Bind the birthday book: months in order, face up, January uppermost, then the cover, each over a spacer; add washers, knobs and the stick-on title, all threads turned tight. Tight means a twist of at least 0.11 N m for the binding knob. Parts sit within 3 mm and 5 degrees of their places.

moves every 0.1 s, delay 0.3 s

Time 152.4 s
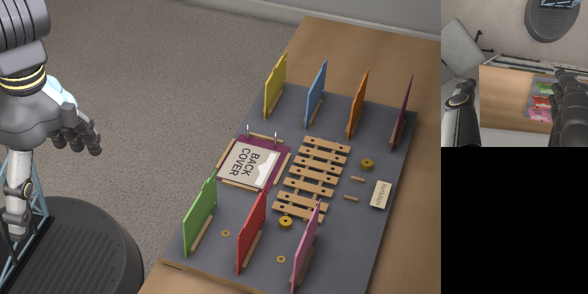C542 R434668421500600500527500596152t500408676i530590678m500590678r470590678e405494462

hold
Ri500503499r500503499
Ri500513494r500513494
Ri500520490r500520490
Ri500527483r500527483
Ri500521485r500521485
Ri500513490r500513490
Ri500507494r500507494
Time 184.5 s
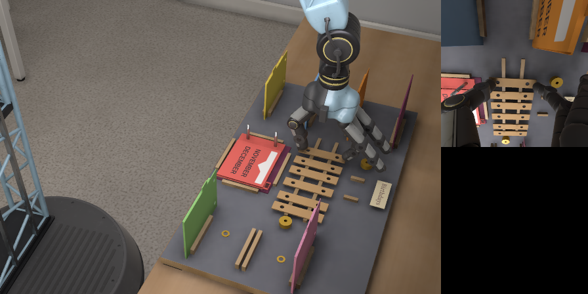C542 R551738516501600499593499463076t500449674i530625657m500549675r470625657e494568526

Ri500494505r500492506
hold
hold
R499492500i500500499r500497502
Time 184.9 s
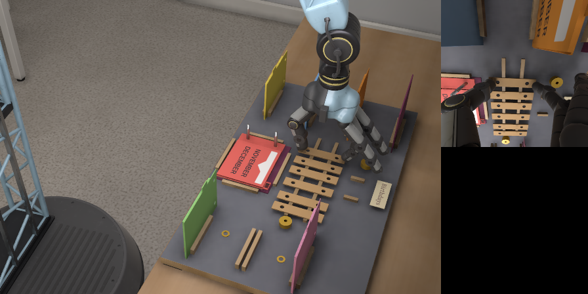C542 R551738516501600499593499463075t500449675i530619662m500547678r470619662e494568526

R497482501
R491472503i500499500
R482468507i500496502
R469471511
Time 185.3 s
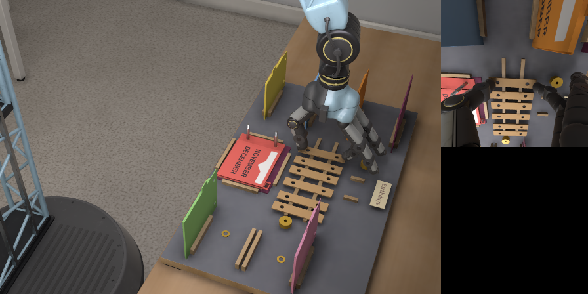C542 R551737516501600499593499463076t500449675i530614666m500548676r470612667e494567526

R458477514
R451487516501501501500
R451494517
R456500515
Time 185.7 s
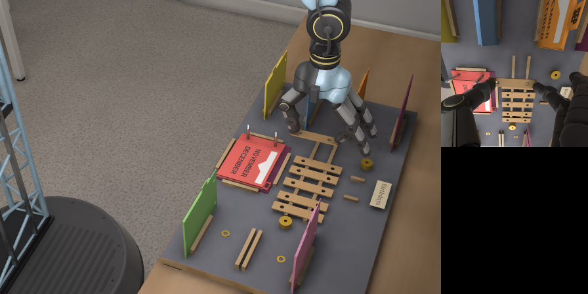C542 R544725519502600499593498463076t500449675i530611667m500548676r470611668e491553528

R464503513
R476508508
R487513504
R496511501
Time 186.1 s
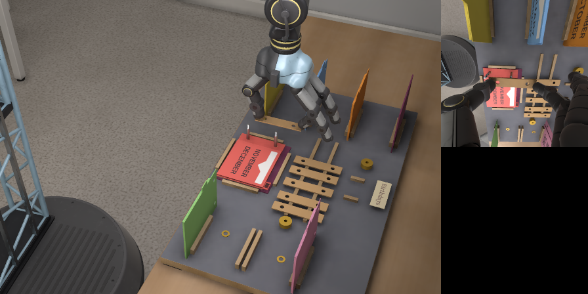C542 R525722525501600500592499462076t500449675i530610667m500548676r470611668e489542530

hold
hold
hold
hold
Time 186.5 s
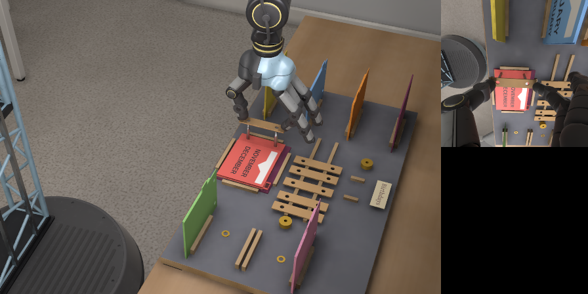C542 R518725527501600500592499462076t500449675i530610667m500548676r470611668e489544531

R500503499499500501500
R499505500498500501500
R499508500498500501500
R500510501
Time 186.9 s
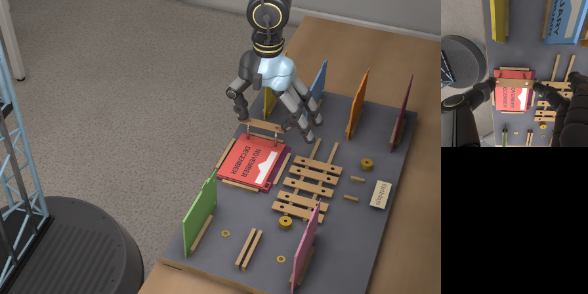C542 R518726527501600500592499462076t500449675i530610667m500548676r470611668e489544531

R500515500
R500519499
R499520499
R500518500t500505499m500494499
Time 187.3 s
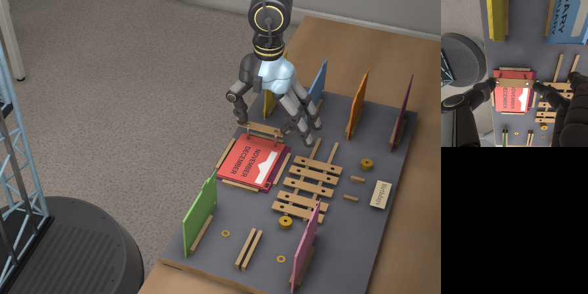C542 R518728527499600498592500462076t500449675i530610667m500548676r470611668e491547534

R500513500t500502500m500498500
Rt500500501m500500501
R500502500t500499502m500501502
Rt500499501m500502502
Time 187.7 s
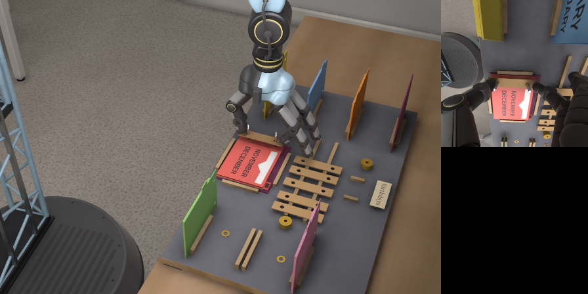C542 R518735527499600498592500462076t500449674i530610667m500548675r470611668e492554534

Rt500499501
Rt500497500m500503501
Rt500493500i500505497m500506500r500505497
Rt500494500i500508494m500504500r500509493
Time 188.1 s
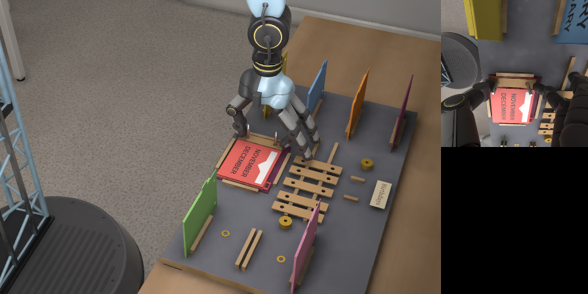C542 R518738527499600498592500462079t500447676i530610667m500550677r470611668e493556534

R500495500i500509494m500502500r500510492
R500486500i500509493r500508493
R501477500t500501500i500506496r500506495
R503471501499498499500t500502500i500504497m500499500
R505473503498495499500t500498500m500504500
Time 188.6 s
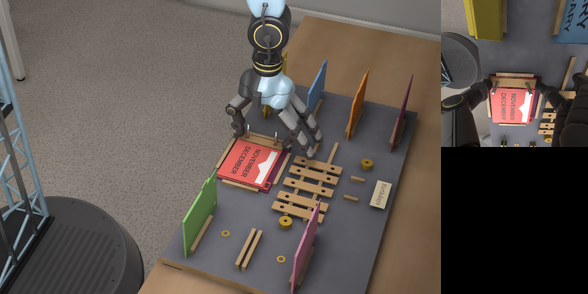C542 R518737527499600498592500462089t500442676i530617662m500554678r470618662e493555534

R511480506497490498500t500494500i500501499m500508500
R515487508496487497500t500490500m500511500
R518490510495484496500t500489500m500511500
R520490510495482495500t500487500m500511500
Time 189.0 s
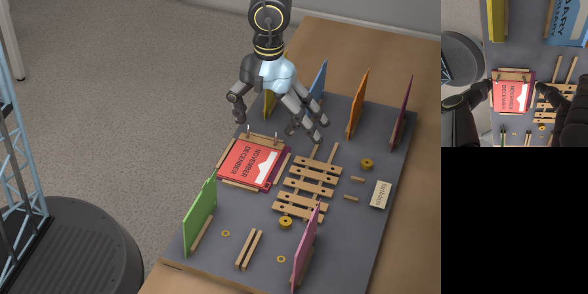C542 R519729527501600497593498464089t500442676i530624658m500554678r470624657e490546536

R521489510495481495500t500488500m500511500
R521490510494482495500t500488500m500511500
R521490510494482495500t500491500m500511500
R520490511494481495500t500488500m500511500
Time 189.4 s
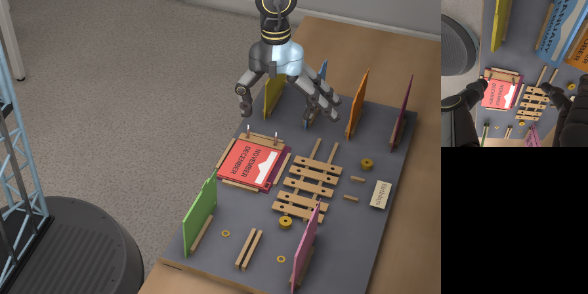C542 R525723531506600492598493482111t500432676i530625657m500567678r470624657e489542546

R520489510494481495500t500487500m500511500
R520490510494482495500t500491500
R520490510494482495500
R520491510494482495500t500498500
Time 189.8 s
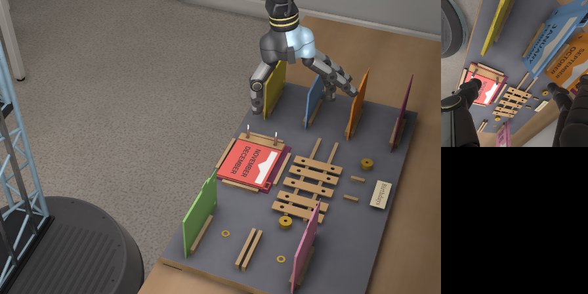C542 R535718535517598487598485513143t500417676i530625657m500583678r470624657e488541556

R520491509494482495500t500499500
R520491510494482495500
R521491509493481496500
R520492509493482496500
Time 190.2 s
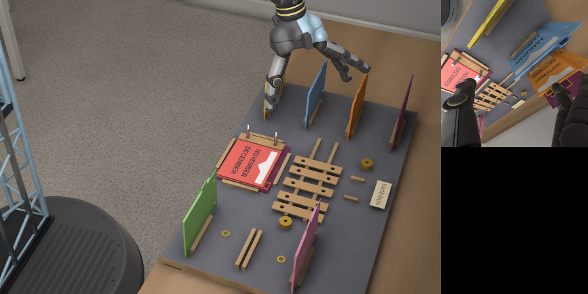C542 R542715539526596485591481536152t500408676i530625657m500590678r470624657e487540566

R520493509493482496500
R519495509492482497500
R519496510490483497500
R519497510489484497500
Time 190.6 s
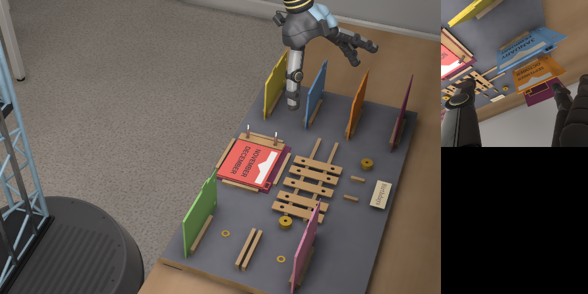C542 R552711543536592485575480563152t500407676i530625657m500590678r470624657e485541574

R519498510489484498500
R517501508489485499500
R517504506490487498500
R514508504492490498500
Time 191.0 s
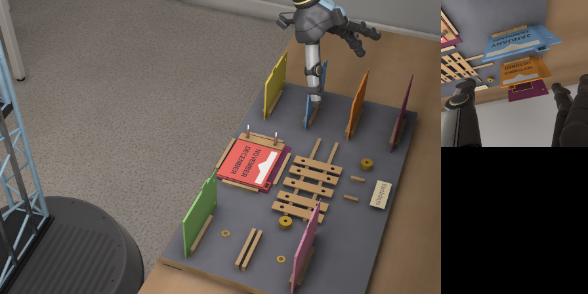C542 R559709547543589484559486579152t500407676i530625657m500590678r470624657e483545586

R512511502494493499500
R508511499
R504507498499499499500
hold
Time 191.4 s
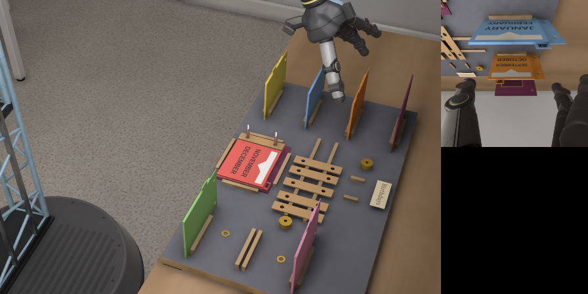C542 R566710550549585481540498592152t500407676i530625657m500590678r470624657e481553596

hold
hold
hold
hold
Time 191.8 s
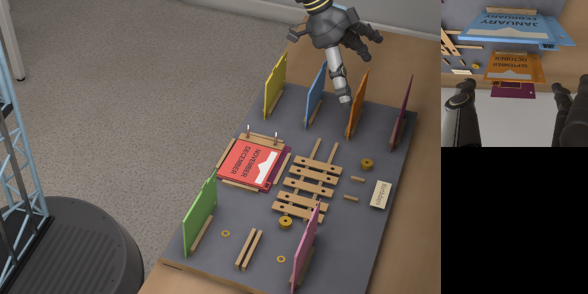C542 R569713550550584480537500593152t500407676i530625657m500590678r470624657e481558598

R501507499
R502514498501499501500
R504522497
R506524497
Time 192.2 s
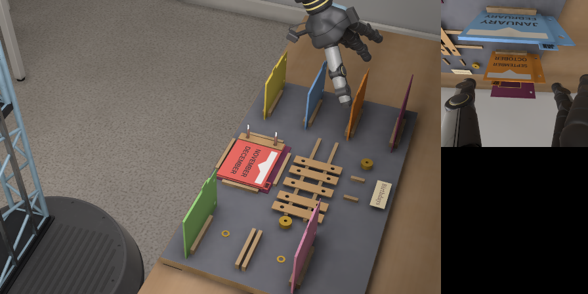C542 R569713550550584480537500593152t500407676i530625657m500590678r470624657e481558598

R504527499
R504525499
R504522498
R503516498
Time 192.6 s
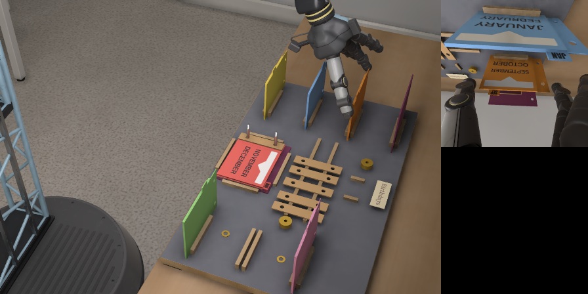C542 R570720549549585481537500593152t500407676i530625657m500590678r470624657e484564595

R501509499
hold
hold
hold
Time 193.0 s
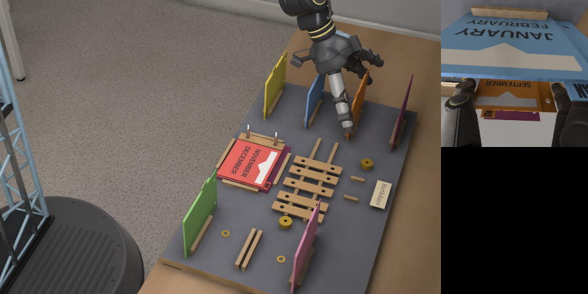C542 R572730548549585481537500593152t500407676i530625657m500590678r470624657e485573594

Rt500504500m500497500
Rt500505500m500495500
hold
Rt500504500m500496500
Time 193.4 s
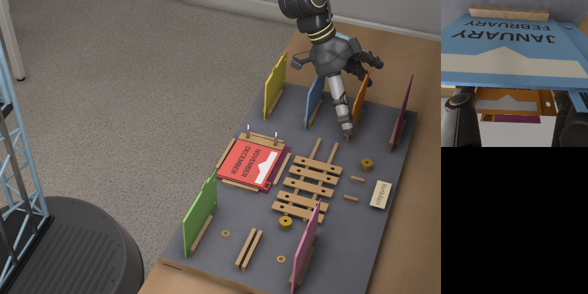C542 R572731548549585481537499593152t500407676i530625657m500590678r470624657e485574595

R500500500t500504500m500496500
Rt500501500m500499500
Rt500502501i500497502m500495502r500497502
Ri500493506m500493503r500493506
R500494500t500504501i500493506m500492502r500492506
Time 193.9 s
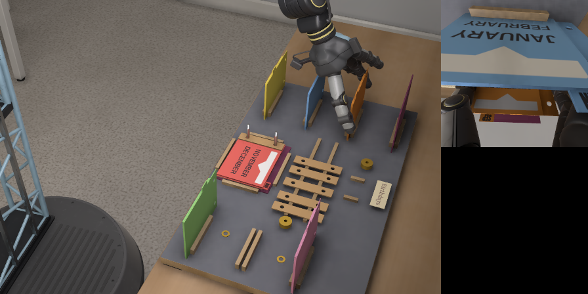C542 R572731548549585481537499593147t500414676i530625657m500585678r470624657e485574595

R500486500i500492506r500493506
R500477499i500492506m500494501r500492506
R499472497500501501500i500492506r500492505
R497476492500501504500i500492505r500493505
R495486486501501508500i500495503r500494504
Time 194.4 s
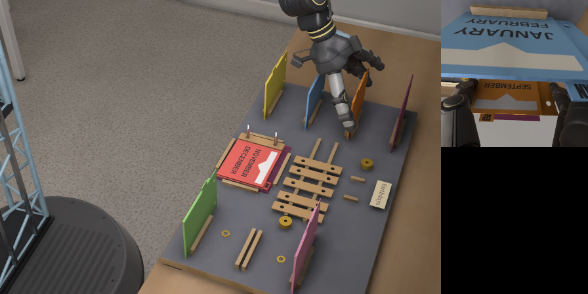C542 R572730548549585481537499593146t500413676i530618663m500583679r470617663e485572595

R494494481502501511500
R495497479502502512500i500498501
R494498480502502512500
R493499481502502511500
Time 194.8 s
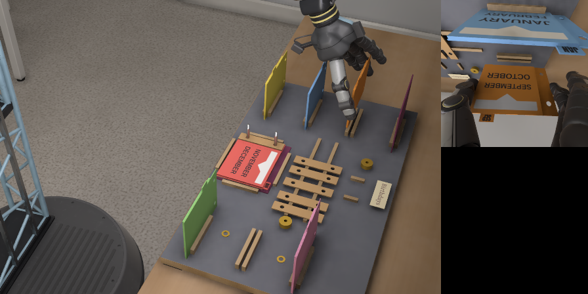C542 R570720546545587481537501593146t500414676i530607670m500583678r470608670e486560587

R493499478502502513500e506495434
R492499474503502515500e505502435
R490499471503503517500e503507434
R489500468503503519500e501514437
